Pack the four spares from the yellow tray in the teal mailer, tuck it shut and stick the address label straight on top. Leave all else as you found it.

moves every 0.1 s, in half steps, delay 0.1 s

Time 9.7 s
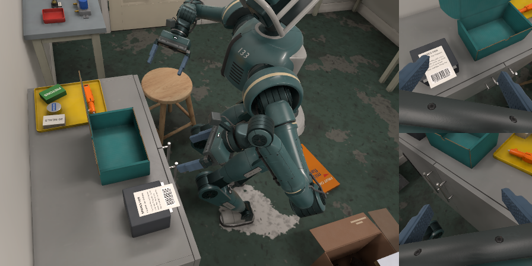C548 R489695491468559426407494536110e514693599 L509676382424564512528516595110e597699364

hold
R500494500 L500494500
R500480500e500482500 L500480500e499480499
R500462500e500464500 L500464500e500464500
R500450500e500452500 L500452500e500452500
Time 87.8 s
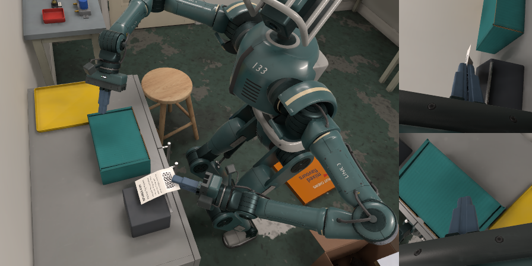C548 R445693428487586451403500526000e476644526 L500694375405501532501600500000e612657328

L447482569501498496500e408508484
L449488568501498496500e400508490
L449492568501500496500
L449496568501500496500
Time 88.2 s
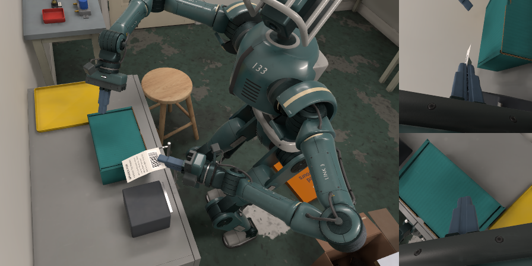C548 R445693428487586451403500526000e476644526 L489691389405503532504600501000e593658324

L447498566
L449504568500498497500
L449508568501498496500e384496530
L449510568501500496500e388494540
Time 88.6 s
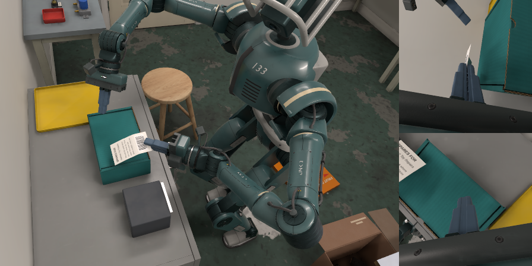C548 R445693428487586451403500526000e476644526 L478691403405505531506600502000e570659327

L449512568501500496500e396498546
L452514565501500496500
L460518554501500496500
L474522539501500496500
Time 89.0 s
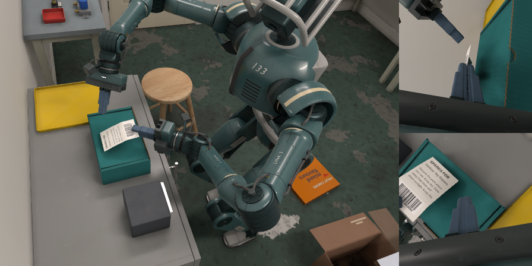C548 R445693428487586451403500526000e476645526 L467694417405508532509600503000e548659336

L490528521501500493500
L500530508503500492500
L504532501503500492500
L507530501503500494500
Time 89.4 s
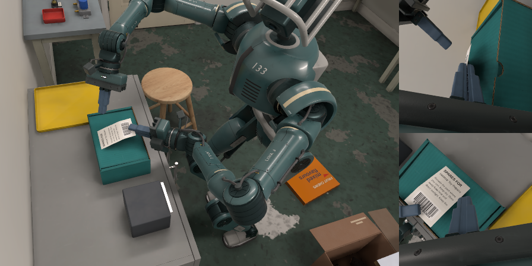C548 R445693428487586451403500525000e476644526 L465699421406512532514599505000e542662340

L504520501501500496500
hold
hold
hold
R506526472
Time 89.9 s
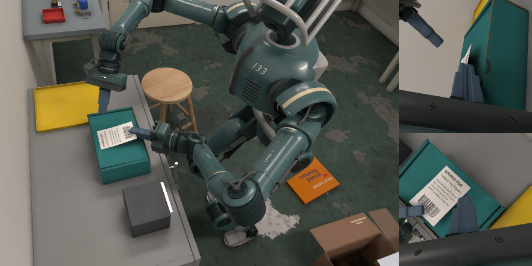C548 R445693428487586451403500525000e476645526 L466703421406514532517598506000e542664340

R512550446
R515564432
R512556441
R507548462
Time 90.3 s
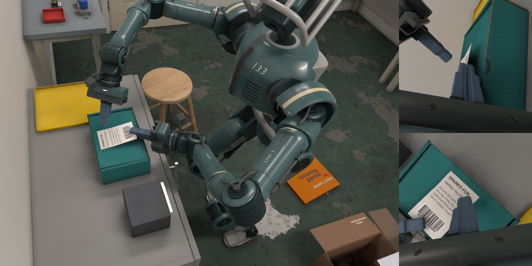C548 R446701420487587451403500525000e475648519 L466703421406514532517598506000e542664340

R503536486
R500520500
R501518501 L501500501500500500524
L501496501
